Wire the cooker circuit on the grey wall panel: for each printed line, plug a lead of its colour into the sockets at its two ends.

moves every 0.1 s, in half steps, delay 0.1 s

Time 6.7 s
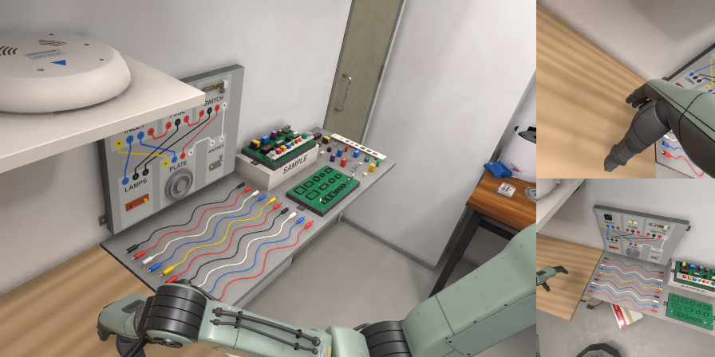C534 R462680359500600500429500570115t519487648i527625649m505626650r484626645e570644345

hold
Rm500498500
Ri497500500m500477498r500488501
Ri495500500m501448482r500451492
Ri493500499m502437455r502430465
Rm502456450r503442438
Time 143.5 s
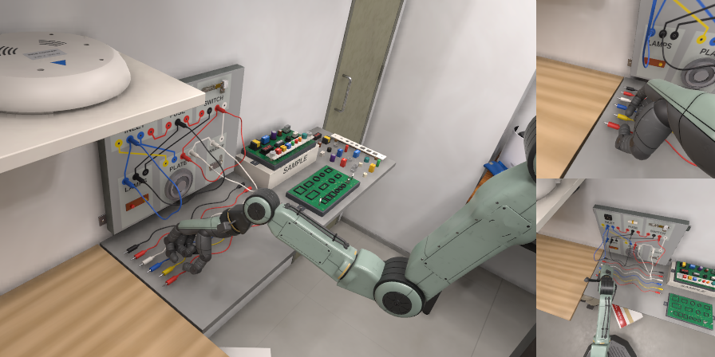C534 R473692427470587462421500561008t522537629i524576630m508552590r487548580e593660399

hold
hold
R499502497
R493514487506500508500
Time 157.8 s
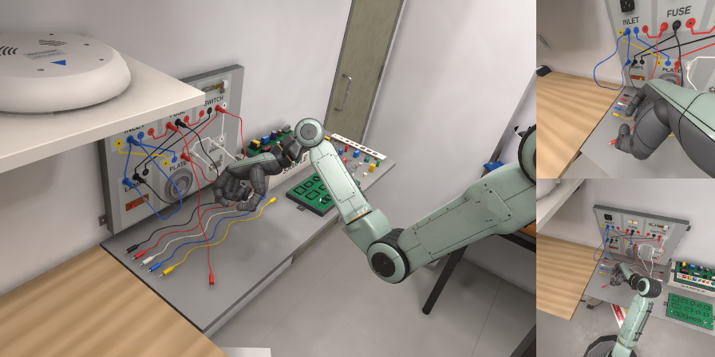C534 R500660443483572433408512536009t522537629i523577631m508553590r487548580e592655417

R467578465527444508500
R469576465524444510500
R472576468520450510500
R483570482512468508500
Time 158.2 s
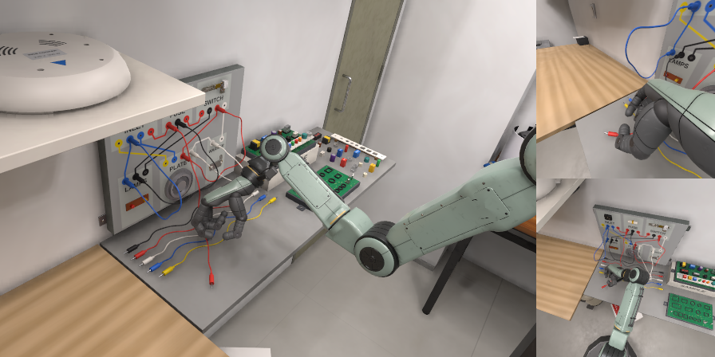C534 R493678435506584446400503494009t522537629i523577631m508553590r487548580e584651418

R494560494507488504500
R500540500
R502522501
R502508501
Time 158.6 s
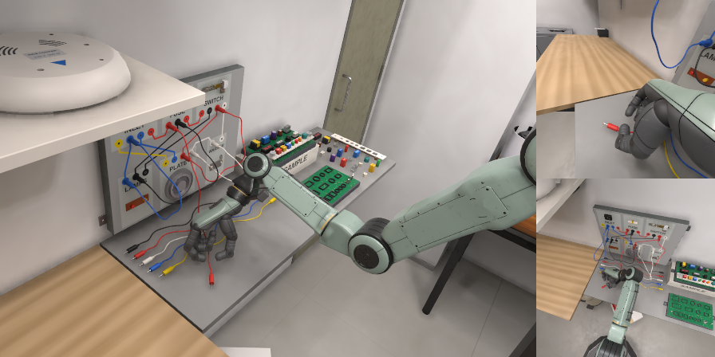C534 R491691433510587452402500479009t522537629i523577631m508553590r487548580e581650418

R500502500500500500500
hold
hold
R501502496
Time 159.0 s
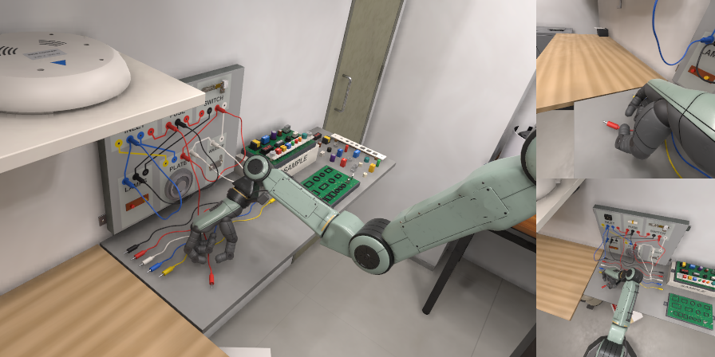C534 R491692433510587452402500479009t522537629i523577631m508553590r487548580e582650418

R505516485500506500500
R506530473502510501500
R506534473
R503530484500504500500
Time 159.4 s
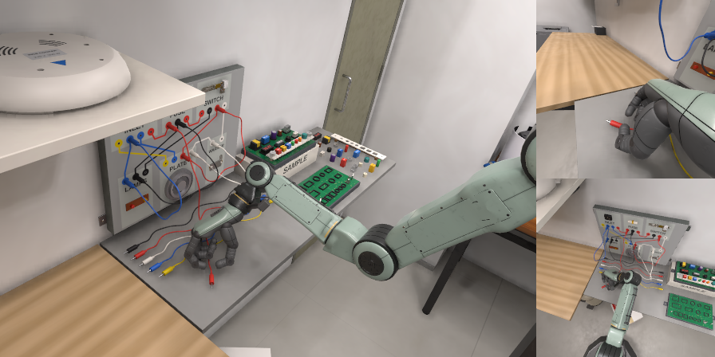C534 R492696430508588452402500483009t522537629i523577631m508553590r487548580e585653414

R500522494
R501514498
hold
hold
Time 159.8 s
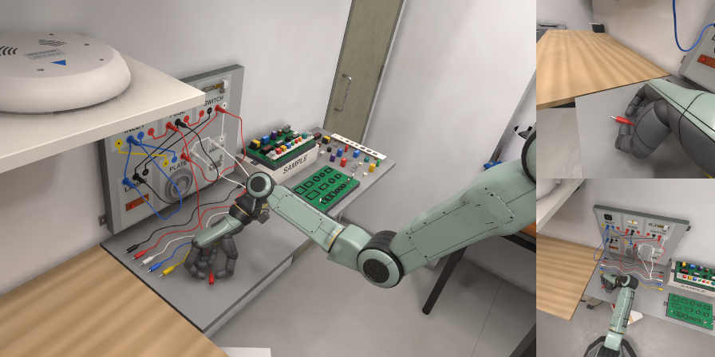C534 R492701427508588452401500484009t522537629i523577631m508553590r487548580e586654413

Rt500499500
R500502500
Rt500500501i500498500
R502502501t500504500i501495500
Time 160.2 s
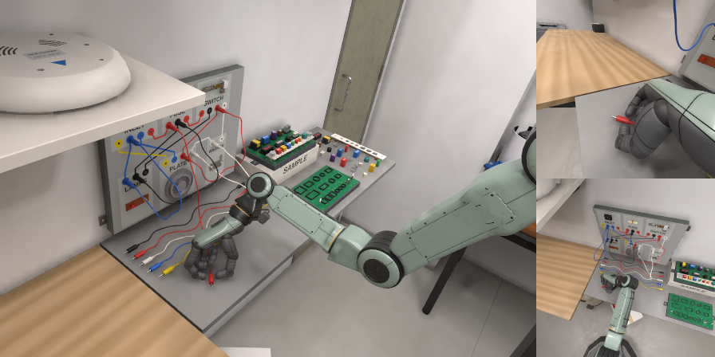C534 R492701427508588452401500484009t522537628i523577631m508553590r487548580e586654413

R504502499
Ri501495500
Ri500495500
Ri500495500
